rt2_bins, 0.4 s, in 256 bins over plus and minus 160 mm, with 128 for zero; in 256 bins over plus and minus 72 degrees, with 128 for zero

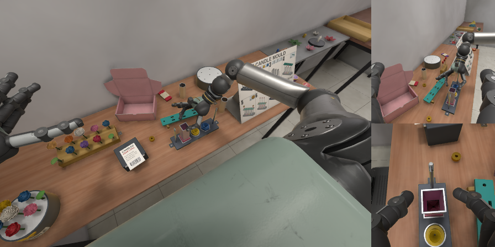R 460 -231 943, 4 71 -70, 100 0 5, 53, tips 0 -36 145, 23 102 129, 0 35 147, -23 102 129. L 432 106 1291, 42 -91 -8, -91 -41 -9, 126, tips 0 76 145, 23 -101 130, 0 -74 147, -23 -101 130. Base. Head -30 56. Camera 115 -36 1533, 48 -28 -83, -50 -87 0

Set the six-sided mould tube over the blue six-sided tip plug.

0 128 128 146 128 128 128 148 128 128 128 128 128 128 128 128 128 128 128 128 128 128 128 128 128 128 0 128 128 128 128 128 128 128 128 128 128 128 128 128 128 128 128 128
